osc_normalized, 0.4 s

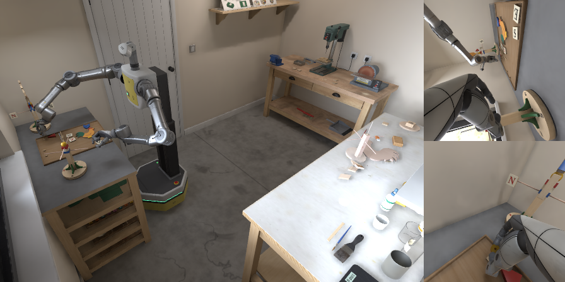R 790 -351 916, 24 10 -97, 37 -93 0, 7, tips 17 35 122, 18 68 123, 7 47 70, -11 45 63. L 524 203 1021, 92 13 -37, -19 97 -13, 13, tips 16 -31 122, 18 -71 124, 7 -47 80, -11 -44 71. Base. Camera 750 1804 2081, -50 -63 -59, -78 62 0

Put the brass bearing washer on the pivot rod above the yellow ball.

[-0.013, 0.082, 0.042, 0.000, 0.000, 0.000, 1.00, 0.000, 0.000, 0.000, 0.000, 0.000, 0.000, 0.000, 0.006, -0.002, 0.000, 0.007, -0.013, 0.001, -0.002, 0.000, 0.000, 0.000, 0.000, 0.76, 0.000, 0.000, 0.000, 0.000, 0.000, 0.000, 0.000, 0.000, 0.000, 0.000, 0.000, 0.000, 0.000, 0.000, 0.000]
